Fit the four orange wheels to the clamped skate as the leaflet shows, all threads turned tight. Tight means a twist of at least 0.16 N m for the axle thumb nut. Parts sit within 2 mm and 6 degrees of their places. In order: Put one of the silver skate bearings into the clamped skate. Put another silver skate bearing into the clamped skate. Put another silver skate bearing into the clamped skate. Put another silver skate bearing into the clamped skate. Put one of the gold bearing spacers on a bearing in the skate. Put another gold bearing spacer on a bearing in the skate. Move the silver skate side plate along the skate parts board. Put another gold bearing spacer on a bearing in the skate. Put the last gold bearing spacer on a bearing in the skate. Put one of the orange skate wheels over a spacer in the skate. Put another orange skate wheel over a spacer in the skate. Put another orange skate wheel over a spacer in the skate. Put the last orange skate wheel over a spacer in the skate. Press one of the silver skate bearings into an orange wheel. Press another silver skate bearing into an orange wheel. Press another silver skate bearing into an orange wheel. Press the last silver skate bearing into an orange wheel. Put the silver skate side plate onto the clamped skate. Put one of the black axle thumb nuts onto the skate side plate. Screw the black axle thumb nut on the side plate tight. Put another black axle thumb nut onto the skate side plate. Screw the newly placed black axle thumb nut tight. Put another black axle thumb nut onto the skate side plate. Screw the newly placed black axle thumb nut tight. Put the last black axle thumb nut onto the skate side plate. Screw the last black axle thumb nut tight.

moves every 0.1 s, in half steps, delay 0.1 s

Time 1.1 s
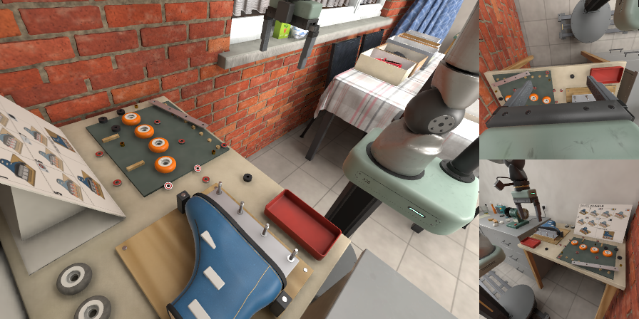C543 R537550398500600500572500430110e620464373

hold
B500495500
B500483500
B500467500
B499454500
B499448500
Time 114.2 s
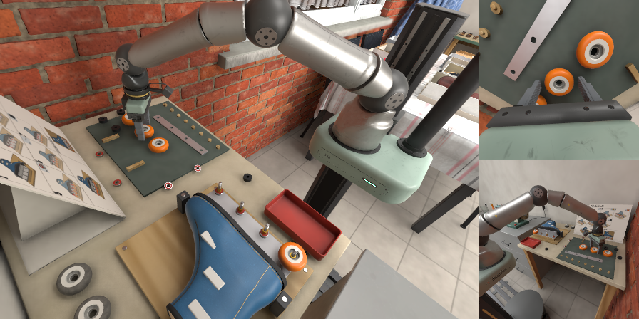C543 R441624401500600500508500400075e520526381

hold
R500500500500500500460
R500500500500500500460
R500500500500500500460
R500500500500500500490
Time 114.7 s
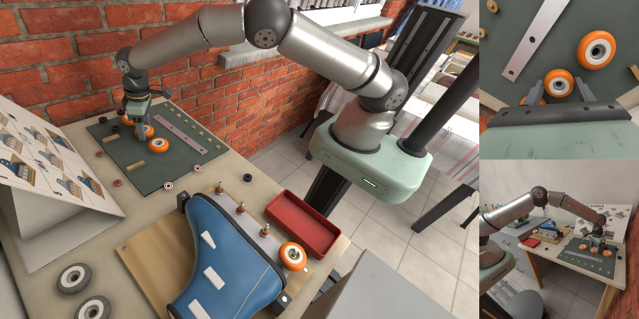C543 R441625401500600500508500400059e520527381

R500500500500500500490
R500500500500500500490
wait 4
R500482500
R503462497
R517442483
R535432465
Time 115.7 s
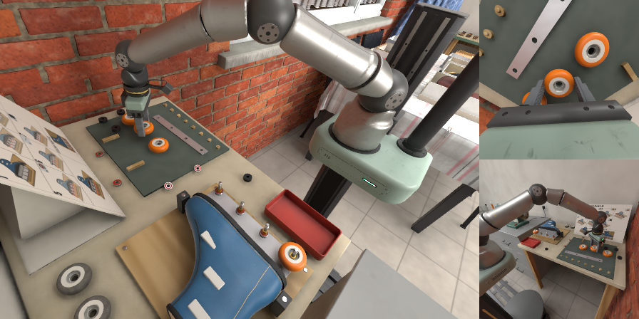C543 R442619400500600500508500400060e521524380

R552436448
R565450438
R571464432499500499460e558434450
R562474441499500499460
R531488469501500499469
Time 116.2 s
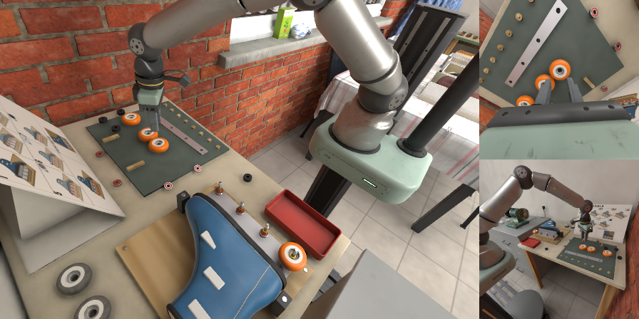C543 R458605385499600500508500400016e534504370

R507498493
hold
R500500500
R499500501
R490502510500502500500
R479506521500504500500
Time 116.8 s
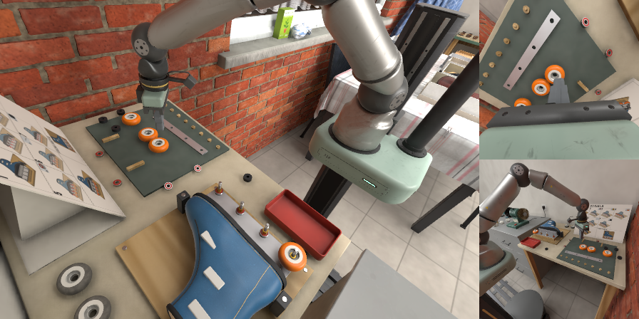C543 R460604383500600500508500400000e538501367

R465512535500510500500
R455518545500514500540
R452528548500518500540
R456534544499518501540
R469536531499512501538
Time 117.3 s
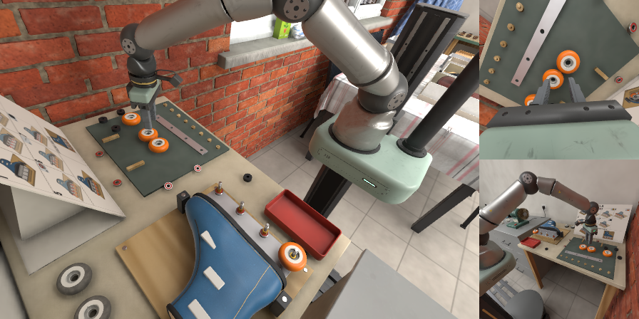C543 R449609394500600500496500400046e530511372

R480536520500508500500
R490530507
R499522501
R500508500
hold
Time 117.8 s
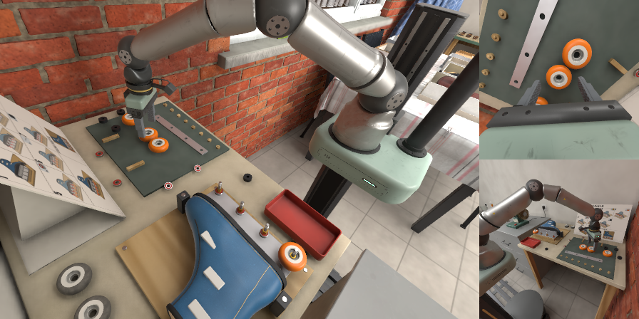C543 R446617397500600500491500400075e524519376

hold
R500502500
R500512500
R500522500
R500528500
R499526501
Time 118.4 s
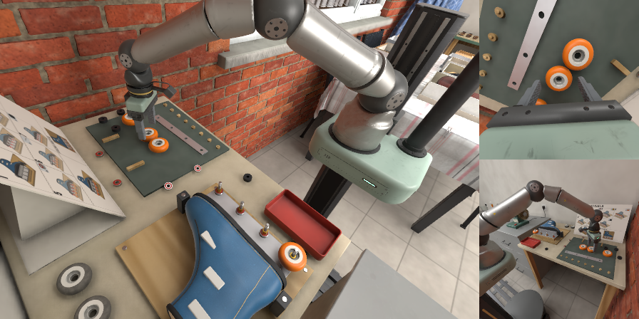C543 R446620397500600500491500400075e524521376

R499522501
R500516500
hold
R500502500
R500500500499500501460
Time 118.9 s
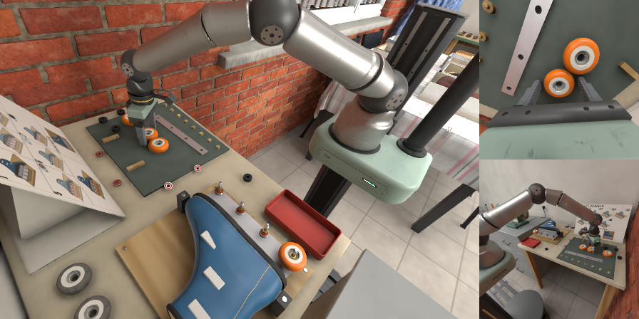C543 R445625397500600500491500400075e522523376

R500500500500500500460
R500500500500500500460
R499500499500500500490
R500500500500500500490
R500500500500500500490
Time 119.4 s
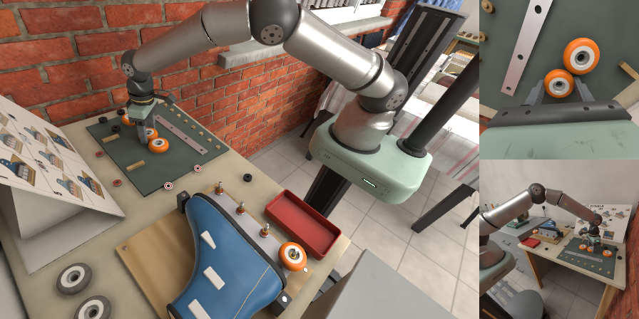C543 R445625397500600500491500400058e522523376

hold
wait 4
R500482500
R503464497
R516444484
R534434469
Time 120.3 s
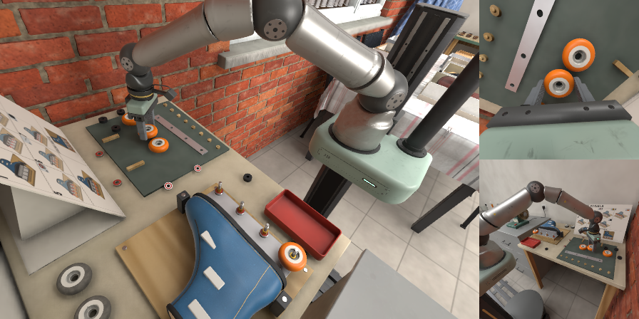C543 R446620397500600500491500400058e523521376

R551436452500498500500e548432458
R562450441
R566462433501498499500
R569468433501498499500
R572474431
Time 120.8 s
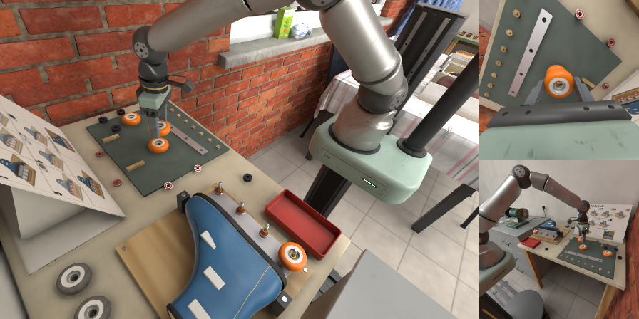C543 R461605382499600500492500400058e537503366

R571478429499496499500
R571480429
R572482431
R573484429500498500500
R572488428
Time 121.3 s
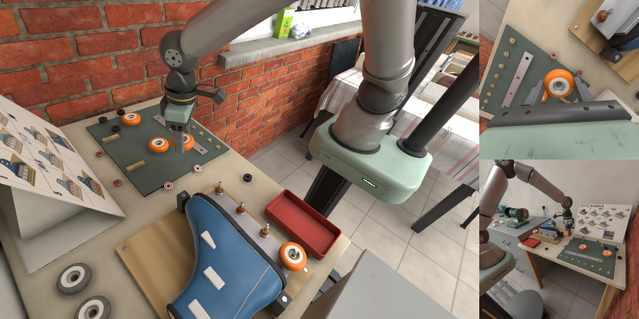C543 R481600362500600500494500400058e553490358

R572490428501498499500
R572490428
R573492429500496500500e558478479
R573494429
R572496428499498499500
